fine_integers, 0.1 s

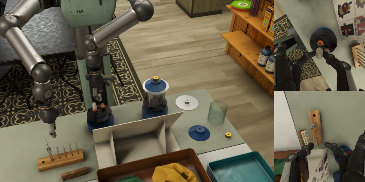R 644 -283 210, -1 -1 -100, -100 4 1, 29, tips 0 -24 145, 23 102 129, 0 22 147, -23 98 133. L 462 -43 214, -3 2 -100, 88 -47 -4, 17, tips 0 18 145, 23 -91 138, 0 -17 146, -23 -91 138. Base. Camera 1596 -135 1146, -75 20 -63, 27 96 -2
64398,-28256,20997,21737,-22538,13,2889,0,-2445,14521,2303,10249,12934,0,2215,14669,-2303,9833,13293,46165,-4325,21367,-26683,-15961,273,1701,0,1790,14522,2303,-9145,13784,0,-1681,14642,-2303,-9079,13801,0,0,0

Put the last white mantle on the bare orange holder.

64445,-28238,20979,21738,-22537,40,2907,0,-2512,14513,2303,10253,12953,0,2291,14666,-2303,10193,12936,46193,-4293,20602,-26687,-15957,297,250,0,1447,14430,2303,-9174,13733,0,-1136,14484,-2303,-9087,13793,20,-7,-3
